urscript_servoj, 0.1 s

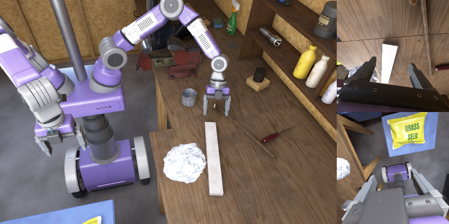R joints -28 41 -3 75 -17 74 32, 496 2 269, 0 0 -100, 0 -100 0, 94. L joints 98 32 45 95 -13 38 -74, 297 587 97, 39 -10 -92, 28 96 2, 86. Torso joints 247. Camera 991 219 886, -68 14 -72, 21 98 0
servoj([-0.4895, 0.7094, -0.0458, 1.3086, -0.2956, 1.2933, 0.5587]) # right
rq_move(0) # right
servoj([1.7118, 0.5575, 0.7810, 1.6631, -0.2260, 0.6634, -1.2992]) # left
rq_move(22) # left
set_torso([0.247])

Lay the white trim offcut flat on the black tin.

servoj([-0.4903, 0.7088, -0.0458, 1.3095, -0.2958, 1.2930, 0.5595]) # right
servoj([1.6615, 0.5844, 0.7548, 1.6990, -0.2306, 0.5937, -1.2485]) # left
